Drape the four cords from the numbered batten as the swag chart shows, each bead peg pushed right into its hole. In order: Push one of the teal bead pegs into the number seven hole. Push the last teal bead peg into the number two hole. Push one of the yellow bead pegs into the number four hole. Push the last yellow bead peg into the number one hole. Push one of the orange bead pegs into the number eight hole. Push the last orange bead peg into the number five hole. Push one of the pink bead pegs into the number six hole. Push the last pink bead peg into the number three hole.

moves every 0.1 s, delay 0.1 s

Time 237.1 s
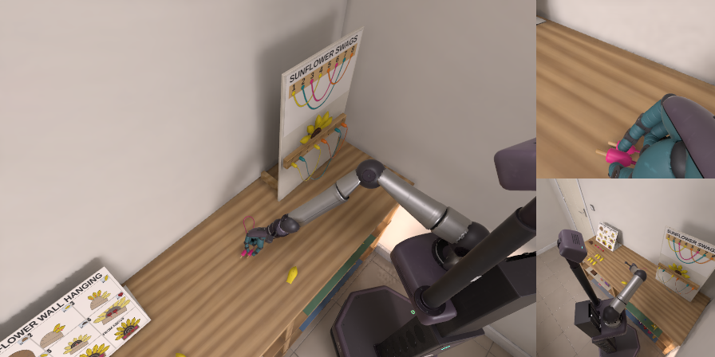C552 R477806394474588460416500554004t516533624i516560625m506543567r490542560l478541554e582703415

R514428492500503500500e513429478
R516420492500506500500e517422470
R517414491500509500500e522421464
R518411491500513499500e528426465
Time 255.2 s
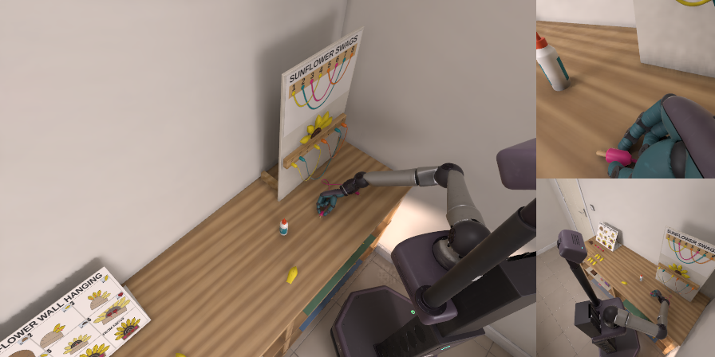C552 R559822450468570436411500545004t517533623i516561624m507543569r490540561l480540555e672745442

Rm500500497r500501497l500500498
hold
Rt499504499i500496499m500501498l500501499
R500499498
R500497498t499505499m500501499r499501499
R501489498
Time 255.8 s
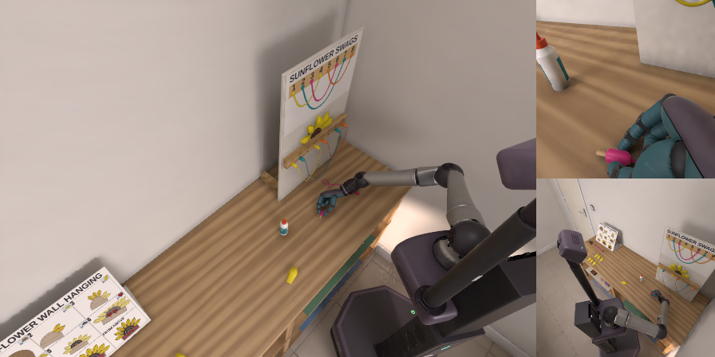C552 R559822450468570436411500545004t517533624i516560624m507544565r490541558l479541553e672744443

R501481499t499503499i500497499
R501470500t500501500i500498500m500500501r500500501
R501465500m500499502l500500501
R500471499t500502500r500500502l500500502
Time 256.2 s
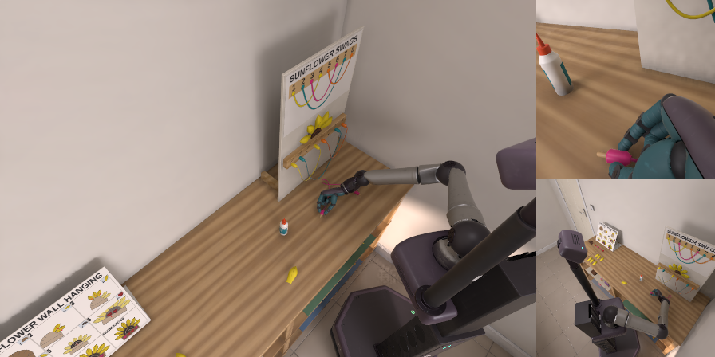C552 R559817450468570436411500545005t516533624i516561625m507545565r490542558l479541553e673739444

Rt500503499m499500502
Rt500504499i500497499
Rr500500501
hold
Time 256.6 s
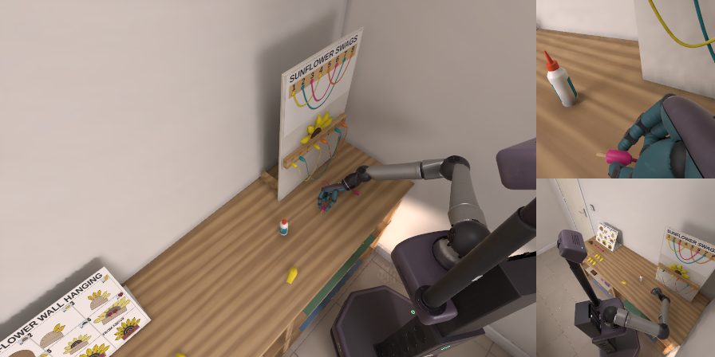C552 R559811450468570436411500545004t516533624i516561625m506544567r490542560l478541554e674735444

Rt501503499
R501497499
R501485499
R500470499
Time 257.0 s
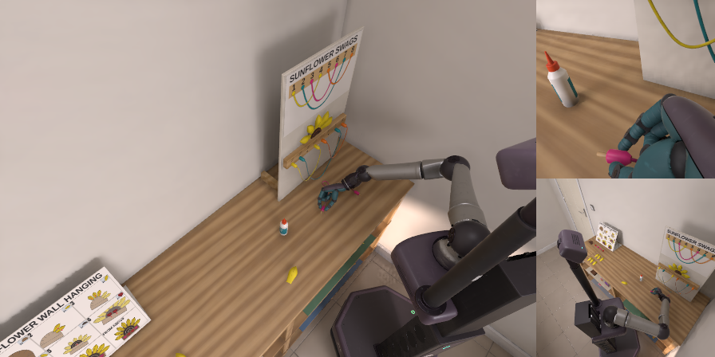C552 R559811450468570436411500545004t516533624i516561625m506544567r490542560l478541555e674735444

R500453498500501500500
R500440497500503500500
R500427496500506500500
R500418496500509501500
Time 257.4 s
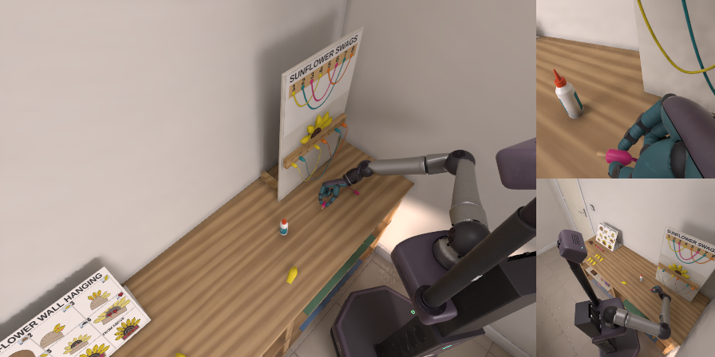C552 R558797450467570437412500547004t516533624i516561625m506544567r490542560l478541555e676721444

R500413495500514501500
R501411495500518500500
R501410494500523500500
R501410493499526500500
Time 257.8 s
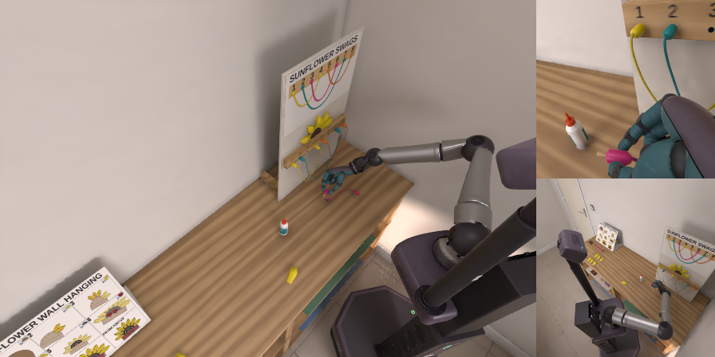C552 R558770449457570443420500560004t516533624i516561625m506544567r490542560l478541555e681695439

R501410492499528500500
R500410492499528500500
R500409492500529500500
R500409493500529501500
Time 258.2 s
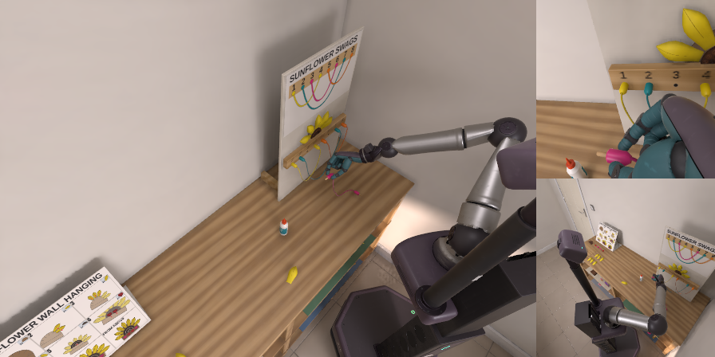C552 R558742448443570457441501581004t516533624i516561625m506544567r490542560l478541555e678662419

R501409493500529501500
R503413495500529501500
R512429503500528500500
R522449514500527500500e465470413
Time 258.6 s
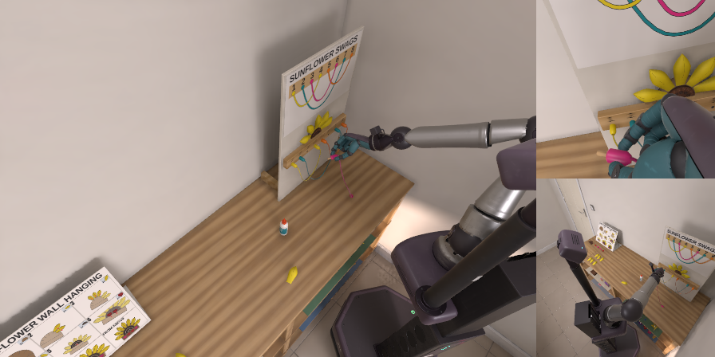C552 R558713448432570478469500595004t516533624i516561625m506544567r490542560l478541555e668639384

R531479523500525500500e472484443
R536506529500523500500
R537526530500521500500
R535530528500519500500
